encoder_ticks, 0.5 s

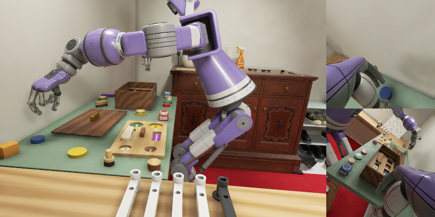R joints 124 94 -92 104 126 -85 -81, 360 -377 932, 0 0 -100, 0 100 0, 26, tips 15 26 124, 24 67 126, 6 67 125, -10 40 66. L joints 105 73 -83 92 48 -68 89, 569 478 863, 14 -9 -99, -55 -84 -1, 36, tips 15 -21 125, 24 -72 125, 6 -72 125, -10 -40 66. Torso joints 360. Base. Camera 123 1139 1072, 8 -96 -27, -100 -9 4
3464,3114,1000,3235,3486,1086,1126,26,15,26,124,24,67,126,6,67,125,-10,40,66,3246,2879,1109,3099,2594,1276,3063,36,15,-21,125,24,-72,125,6,-72,125,-10,-40,66,360,0,0,2048

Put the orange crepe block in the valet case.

3466,3114,1002,3236,3486,1084,1128,26,15,26,124,24,67,126,6,67,125,-10,40,65,3279,2799,1109,2742,2680,1379,2912,36,15,-21,125,24,-72,125,6,-72,125,-10,-40,66,359,0,0,2048
